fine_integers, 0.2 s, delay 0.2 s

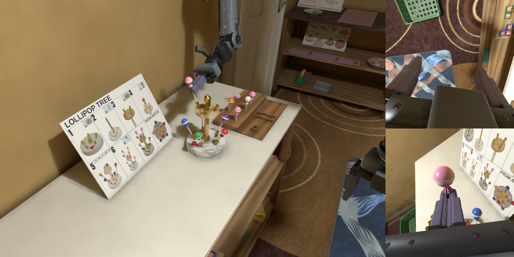R 386 -418 257, 91 17 -39, 5 -95 -30, 3. L 534 285 309, 0 0 -100, 0 -100 0, 94. Base. Camera 1113 354 814, -56 -60 -57, -73 68 1
38626,-41793,25668,-24002,1749,-15423,264,53435,28520,30868,-31409,-3,-3,9400,0,0,0

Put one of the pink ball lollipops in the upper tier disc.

38491,-41745,25376,-24027,1734,-15417,0,53449,28472,30850,-31415,-1,-3,9400,5,-3,1
